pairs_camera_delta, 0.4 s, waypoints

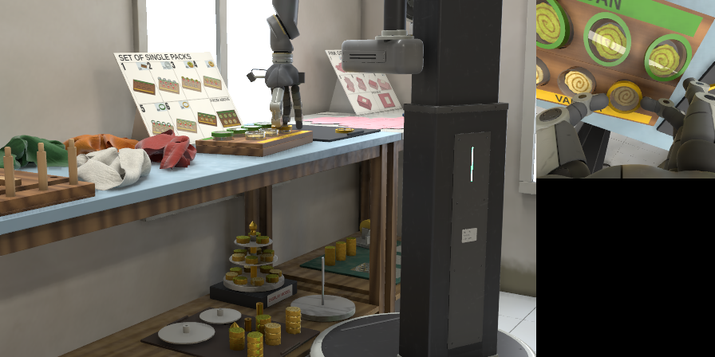R 39 -152 2174, -1 99 13, 25 -12 96, 49, tips 0 -39 160, 30 101 173, 0 33 159, -30 101 173. Base. Camera 277, -1 -99 -17

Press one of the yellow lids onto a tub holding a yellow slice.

position x=+1 y=-5 z=-1 rotation rx=+0.1 ry=+1.7 rz=-0.3 grip=-15 thumb thumb_x=+0 thumb_y=+5 thumb_z=-1 index index_x=+0 index_y=+0 index_z=+0 middle middle_x=+0 middle_y=-6 middle_z=-1 ring ring_x=+0 ring_y=+0 ring_z=+0 | base forward=+0 left=+0 turn_left=+0.0
